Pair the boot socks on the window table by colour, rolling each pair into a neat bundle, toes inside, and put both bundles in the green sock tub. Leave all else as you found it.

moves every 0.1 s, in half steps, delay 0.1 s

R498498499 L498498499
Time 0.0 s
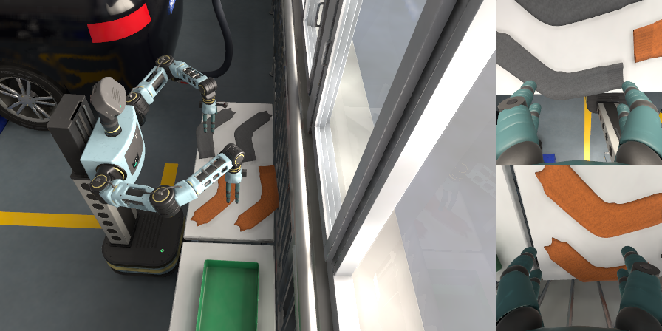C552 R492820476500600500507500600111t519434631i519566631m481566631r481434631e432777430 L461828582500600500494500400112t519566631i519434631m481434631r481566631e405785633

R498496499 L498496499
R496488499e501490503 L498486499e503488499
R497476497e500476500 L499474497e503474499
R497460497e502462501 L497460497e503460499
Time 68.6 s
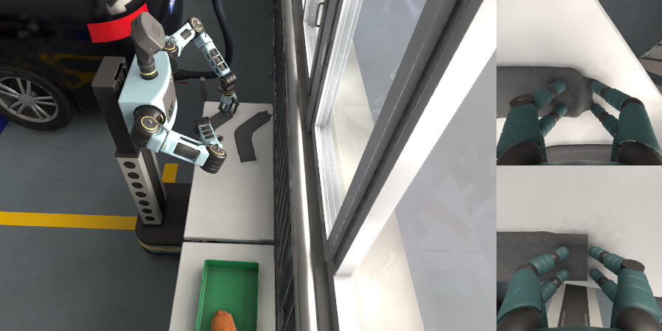C552 R455859553500600501515501401024t518479631i519520631m481522631r481478631e471780482 L481859634500600500572500569031t519522631i519475631m481475631r481524631e437754669

R499510502t500505500i500494500m500495500r500504501 Lt500495500i500505500m500504500r500495500
R499510502t500505500i500494500m500495500r500504500 Lt500495500i500505500m500504500r500495500
R499510502i500494500m500495500r500504500 Lt500495500i500499500m500499500r500495500
R499510502t500504500i500494500m500495500r500504500 Lt500495500r500495500
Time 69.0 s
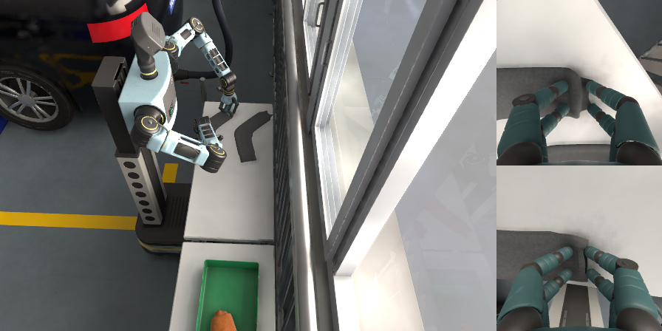C552 R455859554500600501515501401012t518485631i519513631m481517631r481482631e471780483 L481859634500600500572500569021t519515631i519478631m481479631r481519631e437754669

R499510502t500504501i500494500m500495500 Lt500495500r500495500
Rt500504501i500495500m500495500r500503501 Lt500495500r500496500
Rt500504501i500495500m500495500r500503501 Lt500495500r500496500
Rt500499500i500494500m500495500r500503501 Lt500496501r500496501
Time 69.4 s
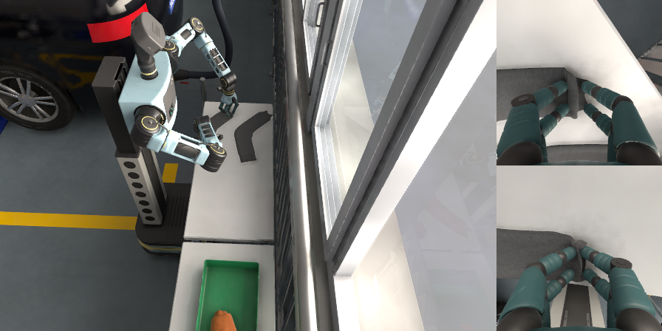C552 R455859555500600501516501401001t518490631i519508631m481511631r481486630e471781484 L482859634500600500572500569016t518509631i519477630m481477630r481513631e437754669

Rm500495500r500504501 Lt500496501r500496501
Ri500493499m500495500r500504500 Lt500495500r500496500
Rm500495500r500504500 L496508499t500495500r500495500
Rm500494500r500499500 Lr500495500
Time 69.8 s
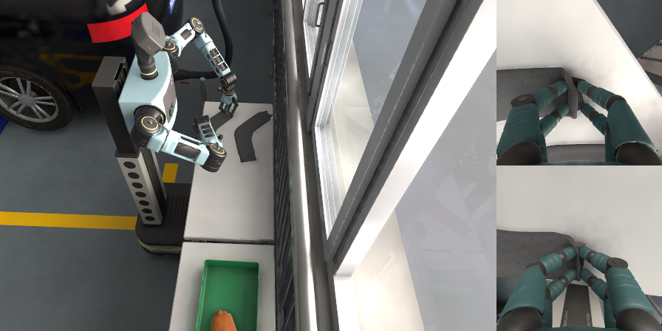C552 R455859555500600501515501401000t518488631i519505632m481507632r481489631e471781484 L482859634500600500572500569010t518503631i519476631m481477630r481508631e437754669

R501508498i500497499m500495499r500500501 L496506499t500498500
R503490497500500500500t500506498i500489495m500490495r500509497 L501488498498500499500r500496501
R509468497503500499500t500512495i500481489m500482490r500518492 L504464499496500501500r500496501
R514442496505500497500t500517492i500474484m500476485r500525487 L511438497494500500500t500498499i500503500m500502500r500498499
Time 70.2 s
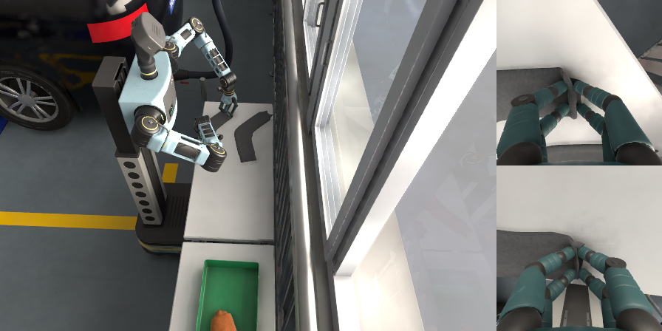C552 R455859555500600500515500401000t518488631i519504632m481505632r481488631e471780484 L482859634500600500572500569008t518500631i519476631m481477630r481504631e436754670

R514426496507498498500i500475484 L514424496493500502500t500492496i500513497m500512497r500490494
R516426495508498496500 L516424495493500502500t500487492i500522492m500521492r500482488
R521434494508498496500 L521434494492500504500t500487492i500522491m500523491r500481487
R516456497 L516456495t500490494i500519492r500484490
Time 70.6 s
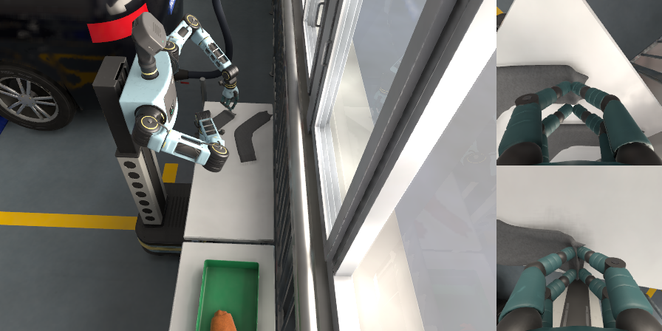C552 R458846554502600505516505401000t518488631i519503632m481505632r481489631e474774478 L485846633499600495572504569000t518495628i519484629m481485629r481496627e430751671

R509480499 L508478496m500517493r500485490
Lt500495495r500486490
L498498499
Lt500496496i500515494m500514494r500488492
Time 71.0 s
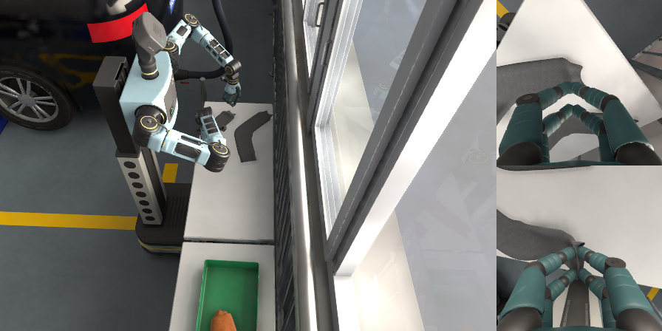C552 R460842554502600506517506402000t518488631i519503632m481505632r481489631e475772478 L486842633498600493572506569000t518496628i519485629m481485629r481496627e430751671

Lt500501500i500503499m500504499r500498498
Lt500505502i500495501m500496501r500505502
Lt500505502
Lr500503501
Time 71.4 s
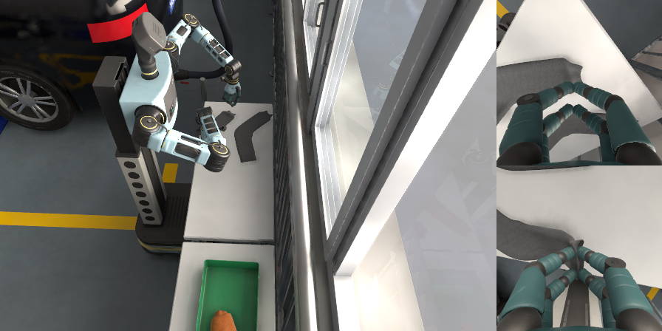C552 R460842554502600506517506402000t518488631i519503632m481505632r481489631e475772478 L486842633498600494572506569000t518500629i519484629m481484629r481499628e430751671

Lt500504502i500500502m500500502r500506503
Lr500505502
Li500502501m500502501
Li500504500m500504500
Li500505500m500505500
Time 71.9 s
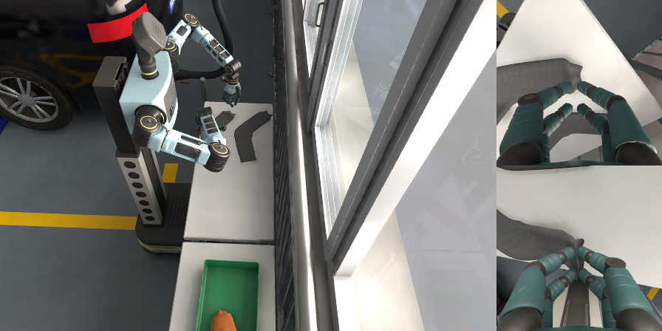C552 R460842554502600506517506402000t518488631i519503632m481505632r481489631e475772478 L486842633498600494572506569005t518505631i519484631m481484631r481505631e430751671

Lt500499500i500505500m500505500r500499500
Li500505500m500505500
Li500505500m500505500
R499498497 Li500505500m500505500
Li500505500m500505500
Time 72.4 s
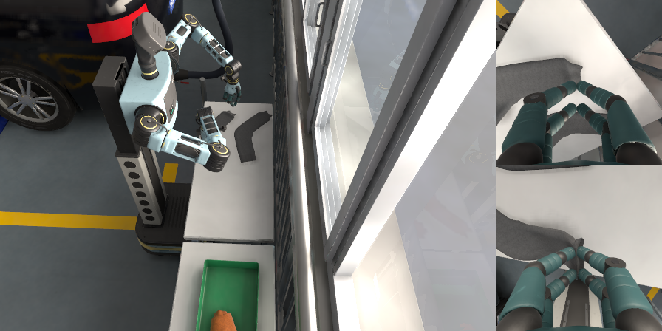C552 R460842554502600506517506402000t518488631i519503632m481505632r481489631e475772478 L486842633498600494572506569000t518504631i519490631m481490631r481504631e430751671

Li500506500m500506500
Lt500496498i500506497m500506497r500494497
Lt500496498m500505497r500494498
hold
Li500506498m500505498r500494498
Li500506498
hold
Lt500497499i500505498
hold
Lr500495498
hold
Lr500496498
Lt500498499m500505498
hold
Li500504498
hold
hold
hold
hold
Li500504498
Lm500504498
Lr500496498
hold
Lr500497498
Lm500504498
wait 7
Lt500499498
hold
hold
hold
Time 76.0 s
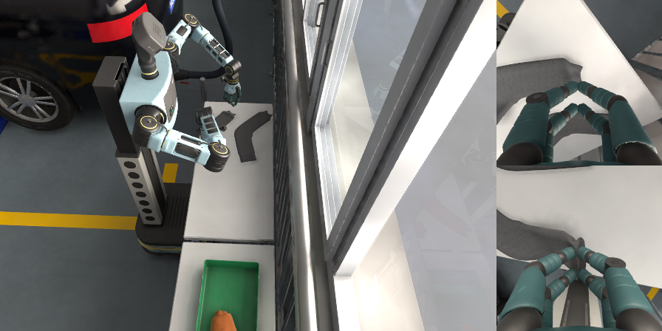C552 R460842554502600506516506402000t518488631i519503632m481505632r481489631e475772477 L486842633498600494572506569000t518505630i519492631m481491631r481504631e430751671

hold
hold
hold
hold
hold
Lr500497498
hold
Lm500503498
hold
Lt500498500
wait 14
L494504494503498499500t500501500i500500499m500500499r500501500
L490508491503496499500t500514501i500488501m500488501r500514502
L485514487504494499500t500528501i500474501m500475501r500529502
L484516484504492499500t500530500i500472501m500472501r500532501
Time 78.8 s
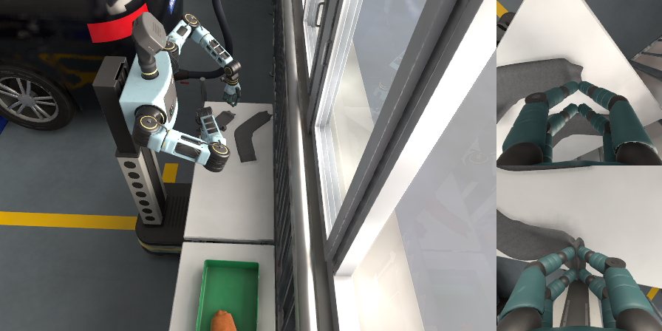C552 R460842554502600506517506402000t518488631i519503632m481505632r481489631e475772477 L486843632498600495571505570010t518513631i519487631m481486631r481511631e431751671

L482516484505490497500m500480500r500523499
L482516484505490497500t500509499i500490499
L484516484505492497500t500502500r500504499
L484516484504492499500m500499500
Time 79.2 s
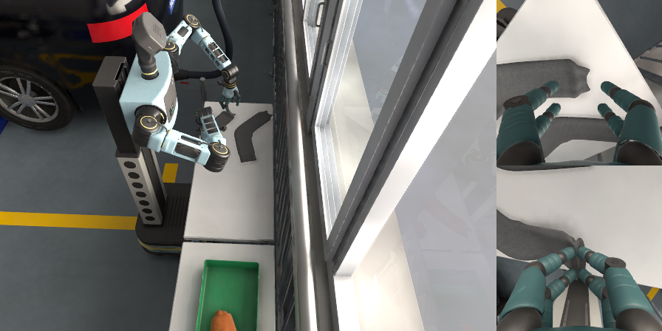C552 R460842554502600506516506402000t518488631i519503632m481505632r481489631e475772477 L483846630499600498567502574059t519538631i519463631m481463631r481538631e432752671

L485514487504494499500
L487510489503494499500t500499500i500501500m500501500r500499500
hold
hold
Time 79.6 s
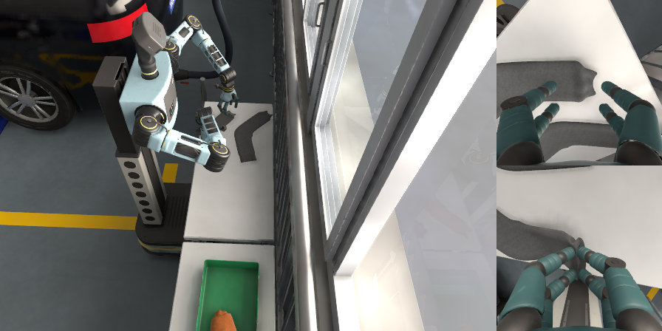C552 R460842554502600506516506402000t518488631i519503632m481505632r481489631e475772477 L481849628500600500564500577059t519537631i519462631m481462631r481538631e433753671

hold
hold
L499518497t500495500i500505500m500505500r500495500e516498497
L497534497
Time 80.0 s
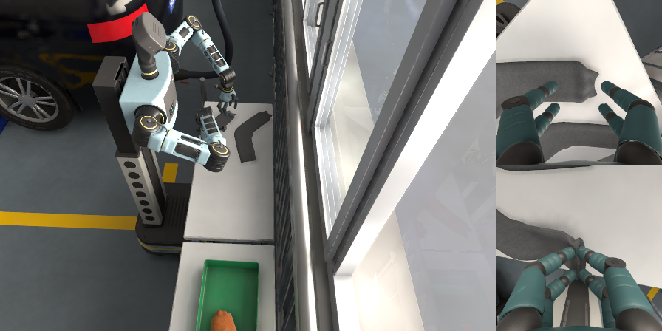C552 R460842554502600506517506402000t518488631i519503632m481505632r481489631e475772477 L481849628500600500563500577058t519537631i519463631m481463631r481537631e433753671

L496546499t500495500i500505500m500505500r500495500
L496546499t500495500i500505500m500505500r500495500
L498538499t500495500i500505500m500505500r500495500
L499528497t500495500i500505500m500505500r500495500
